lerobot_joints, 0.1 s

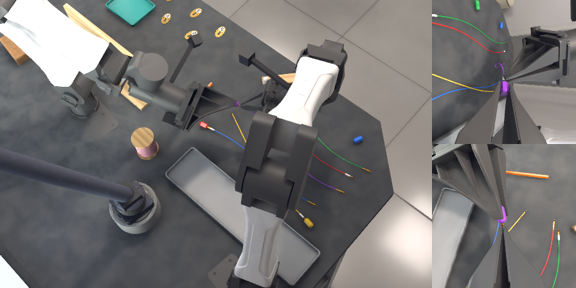R joints 28 20 94 70 52 83, 296 -18 125, -34 52 -78, 84 54 -1, 2. L joints 61 -22 159 -24 93 -112, 279 10 126, 49 -77 -40, -13 -52 84, 11. Camera -44 -473 1073, 22 40 -89, 77 -64 -9
{"right_j1.pos": 27.8, "right_j2.pos": 20.4, "right_j3.pos": 94.3, "right_j4.pos": 69.8, "right_j5.pos": 51.7, "right_j6.pos": 83.4, "right_grip.pos": 3, "left_j1.pos": 60.8, "left_j2.pos": -21.6, "left_j3.pos": 159.3, "left_j4.pos": -23.8, "left_j5.pos": 92.8, "left_j6.pos": -111.7, "left_grip.pos": 14}

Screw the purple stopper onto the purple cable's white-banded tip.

{"right_j1.pos": 27.8, "right_j2.pos": 20.4, "right_j3.pos": 94.3, "right_j4.pos": 69.8, "right_j5.pos": 51.7, "right_j6.pos": 83.4, "right_grip.pos": 0, "left_j1.pos": 60.8, "left_j2.pos": -21.6, "left_j3.pos": 159.3, "left_j4.pos": -23.8, "left_j5.pos": 92.8, "left_j6.pos": -111.7, "left_grip.pos": 48}
